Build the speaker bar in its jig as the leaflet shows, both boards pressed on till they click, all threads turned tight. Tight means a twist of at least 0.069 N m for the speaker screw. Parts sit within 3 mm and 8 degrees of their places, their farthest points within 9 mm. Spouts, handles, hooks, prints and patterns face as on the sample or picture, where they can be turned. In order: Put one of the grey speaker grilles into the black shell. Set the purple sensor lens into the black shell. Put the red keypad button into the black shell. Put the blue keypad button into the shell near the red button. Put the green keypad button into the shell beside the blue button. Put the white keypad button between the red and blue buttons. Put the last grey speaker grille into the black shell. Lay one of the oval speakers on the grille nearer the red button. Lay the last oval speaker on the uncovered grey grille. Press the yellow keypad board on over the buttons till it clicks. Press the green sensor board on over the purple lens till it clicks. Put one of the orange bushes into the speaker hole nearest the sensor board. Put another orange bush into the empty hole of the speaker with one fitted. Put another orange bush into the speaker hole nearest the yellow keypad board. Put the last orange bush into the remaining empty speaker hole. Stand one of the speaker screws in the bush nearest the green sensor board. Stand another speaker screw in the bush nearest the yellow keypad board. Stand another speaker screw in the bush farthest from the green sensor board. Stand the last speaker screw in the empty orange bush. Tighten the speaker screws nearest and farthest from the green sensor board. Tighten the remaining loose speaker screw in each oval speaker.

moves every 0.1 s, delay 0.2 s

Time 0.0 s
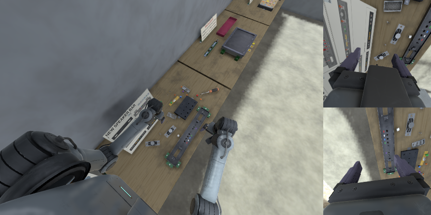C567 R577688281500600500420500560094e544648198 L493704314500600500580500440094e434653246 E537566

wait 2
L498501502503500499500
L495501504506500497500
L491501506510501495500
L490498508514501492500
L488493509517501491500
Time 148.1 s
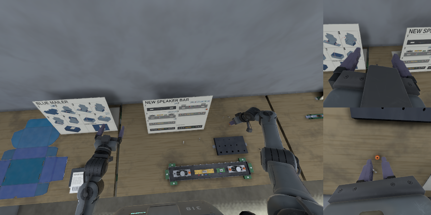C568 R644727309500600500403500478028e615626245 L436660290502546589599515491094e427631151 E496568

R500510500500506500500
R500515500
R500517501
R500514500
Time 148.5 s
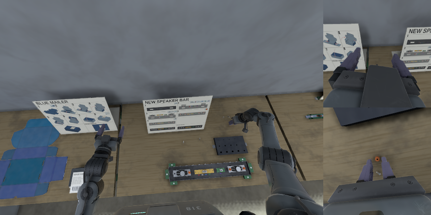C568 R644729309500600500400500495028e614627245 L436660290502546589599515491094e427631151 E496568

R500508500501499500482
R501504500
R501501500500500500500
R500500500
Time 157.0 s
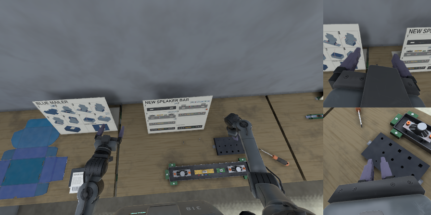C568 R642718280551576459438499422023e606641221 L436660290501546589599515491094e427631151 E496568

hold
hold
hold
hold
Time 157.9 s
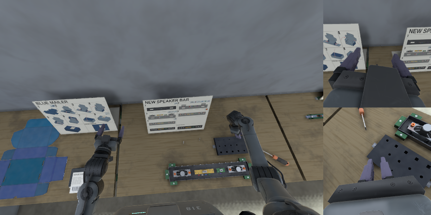C568 R643717282552575458438499422023e606638227 L434659287500546589599514493094e427630147 E496568

B553500501
B557500501
B556500501
B550500501
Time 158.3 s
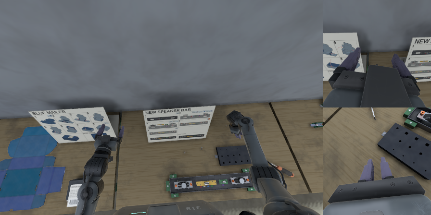C568 R640716287552575459438499421023e604637228 L431659291500546589599515493094e425629148 E496568

B540500500
B526500500
B511500500
hold
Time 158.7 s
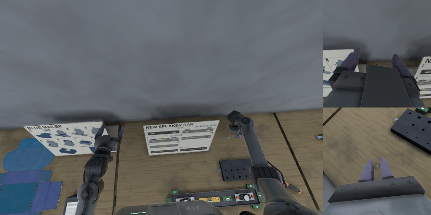C568 R640715287552575459438500421023e603636229 L430657290500546589599515493094e424628149 E496568

hold
hold
hold
hold
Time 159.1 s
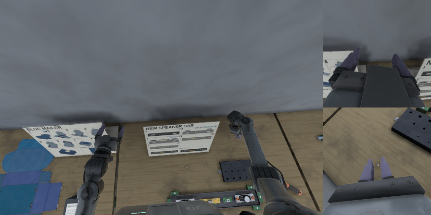C568 R644716284552575458438499422023e606637229 L434658289500546589599514492094e427629150 E496568

hold
R500506500
R500511500
R500513500
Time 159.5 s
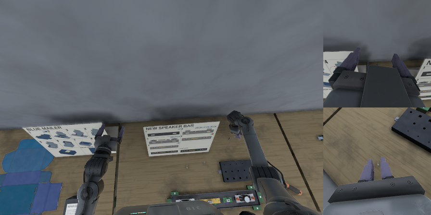C568 R644716284552575458438499422023e606637229 L434658289500546589599515492094e427629150 E496568

R501513500
R501512500500500499500
R500510500
R499508500
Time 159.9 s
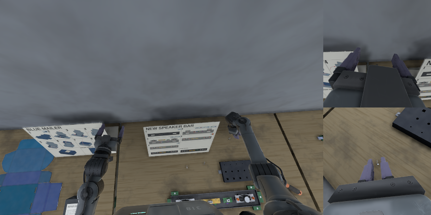C568 R644722284552574458438499422023e607636232 L434658289500546589599515492094e427629150 E496568

R500505500
R500503500
hold
hold
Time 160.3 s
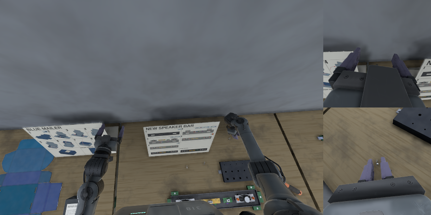C568 R644725284552574458438500422023e606636234 L434658289500546589599515492094e427629150 E496568

hold
R504506499
R507511498501499500500
R506510498
R503509498500499500500
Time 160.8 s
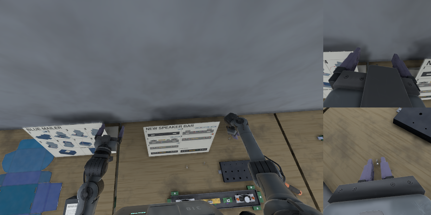C568 R644727284552574458438500422023e606635235 L434658289500546589599515492094e427629150 E496568

R501509500
R500509500
R500507500
R500504500
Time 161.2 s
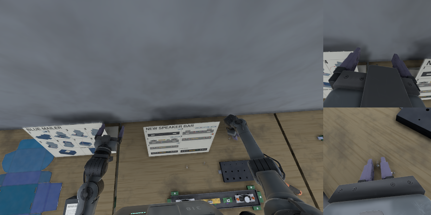C568 R646731283553574459439500421023e606635237 L434658289500546589599515492094e427629150 E496568

hold
R500501500
R500501500500500500477
hold
hold
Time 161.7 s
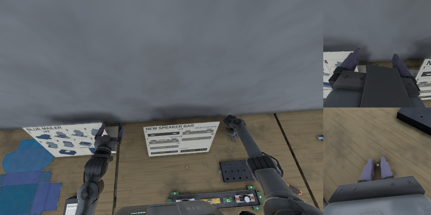C568 R646733283553574459439500421024e605635239 L434658289500546589599514492094e427629150 E496568

hold
hold
hold
hold
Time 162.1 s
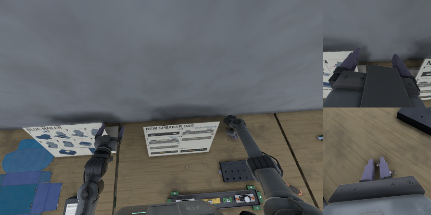C568 R646733284553574459439500421011e605635239 L434658289500546589599514492094e427629150 E496568

hold
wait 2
R500492499
R500482499
R500469498501498501500
